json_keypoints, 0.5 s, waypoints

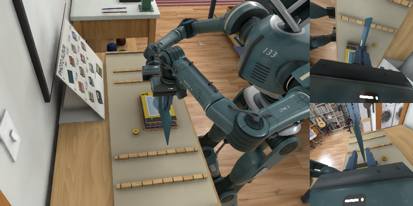R 447 -76 164, 8 96 -25, 100 -9 0, 26. L 459 56 213, 0 -1 -100, 100 -9 0, 3. Base. Camera 698 691 884, -21 -69 -70, -97 25 5
{"right": {"points": [436.9, -191.9, 194.3, 424.0, -74.3, 163.8, 469.6, -78.3, 163.6]}, "left": {"points": [458.3, 57.2, 332.8, 470.2, 55.0, 212.9, 446.9, 57.2, 212.8]}, "base": [0.0, 0.0, 0.000]}

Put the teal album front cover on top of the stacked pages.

{"right": {"points": [438.6, -165.9, 188.0, 425.8, -48.5, 156.4, 471.4, -52.5, 156.2]}, "left": {"points": [458.4, 57.3, 333.1, 468.8, 55.2, 213.2, 448.4, 57.0, 213.1]}}
